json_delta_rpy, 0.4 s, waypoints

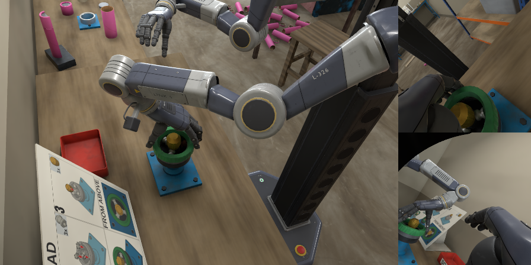R 390 -291 213, 31 69 -65, 43 51 74, 96, tips 15 -12 123, 21 106 124, 4 106 125, -13 107 122, -28 104 102. L 428 -2 121, 0 0 -100, 96 -26 0, 96, tips 15 15 122, 21 -107 123, 3 -106 125, -12 -102 121, -27 -98 106. Base. Camera 578 496 761, -26 -61 -75, -94 33 6

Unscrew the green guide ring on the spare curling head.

{"right": {"position": {"x": 0.3, "y": -0.2, "z": -0.3}, "thumb": {"thumb_x": 0.0, "thumb_y": 0.1, "thumb_z": 0.0}, "index": {"index_x": 0.0, "index_y": -0.1, "index_z": 0.0}, "ring": {"ring_x": 0.0, "ring_y": -0.1, "ring_z": 0.0}}, "left": {"position": {"x": 0.6, "y": -0.5, "z": 0.1}, "rotation": {"roll": -0.2, "pitch": -0.2, "yaw": 4.7}, "grip": 0.91, "thumb": {"thumb_x": 1.1, "thumb_y": -44.0, "thumb_z": 2.7}, "index": {"index_x": -1.0, "index_y": 20.7, "index_z": 4.1}, "middle": {"middle_x": 0.5, "middle_y": 12.6, "middle_z": 1.1}, "ring": {"ring_x": 0.0, "ring_y": 2.5, "ring_z": 1.2}, "little": {"little_x": -1.2, "little_y": -4.6, "little_z": -2.3}}, "base": {"forward": 0.1, "left": 0.0, "turn_left": 0.0}}
